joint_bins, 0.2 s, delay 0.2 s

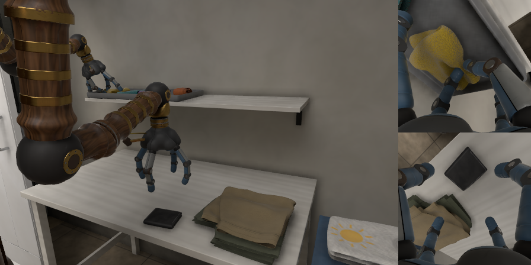R joints 51 -11 -60 110 -10 -104 -1, 477 -115 169, 0 0 -100, 99 13 0, 140, tips 0 -80 179, 80 0 179, 0 80 179, -80 0 179. L joints 37 50 -23 62 32 -90 -12, 876 538 409, 37 -13 -92, -93 -4 -37, 4, tips 0 9 178, 115 0 177, 2 -14 178, -116 0 177. Torso joints 644. Base. Camera -216 -629 545, 85 45 -25, 46 -89 -3

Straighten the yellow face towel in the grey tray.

128 128 128 128 128 128 128 183 128 128 128 128 128 128 128 128 128 128 128 128 126 134 128 121 129 123 127 59 128 141 129 140 128 120 128 115 130 119 128 121 128 128 128 128
